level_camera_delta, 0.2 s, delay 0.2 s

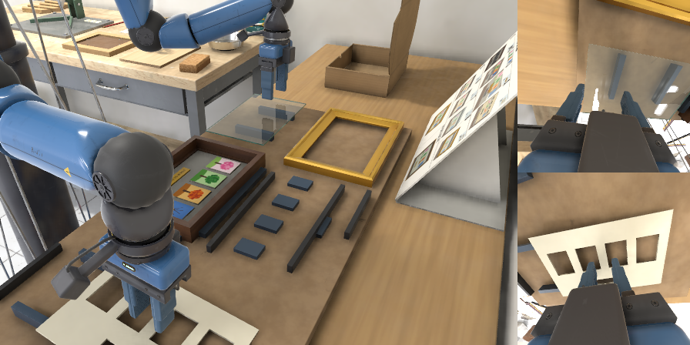R -144 451 368, -8 100 5, 87 10 -49, 30. L 34 436 1059, -4 100 -7, -47 -8 -88, 69. Base. Camera 515, -1 55 84, 100 2 0

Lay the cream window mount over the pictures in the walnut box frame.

R500506501 L500500501 B500500500
